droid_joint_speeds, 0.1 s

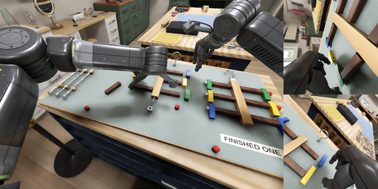R joints 102 33 -69 87 61 -89 50, 624 -153 118, 0 0 -100, 100 -1 0, 24, tips 15 19 124, 15 75 125, 6 43 75, -10 40 66, -21 39 59. L joints 117 18 -104 97 57 -97 57, 572 112 58, 8 61 -79, -99 13 -1, 53, tips 15 0 125, 15 -93 126, 6 -43 73, -10 -42 63, -21 -40 57. Torso joints 188. Base. Camera 158 11 392, 69 11 -72, 14 -99 -2

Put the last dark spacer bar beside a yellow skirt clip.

[0.00, 0.00, 0.00, 0.00, 0.00, 0.00, 0.00, 0.75, 0.000, 0.000, 0.000, 0.000, 0.000, 0.000, 0.000, 0.000, 0.000, 0.000, 0.000, 0.000, 0.000, 0.000, 0.000, -0.06, 0.45, 0.42, 0.05, 0.36, -0.15, 0.68, 0.44, 0.000, 0.000, 0.000, 0.000, 0.000, 0.000, 0.000, 0.000, 0.000, 0.001, 0.002, 0.016, 0.000, 0.000, 0.000, 0.000, 0.000, 0.000, 0.00]
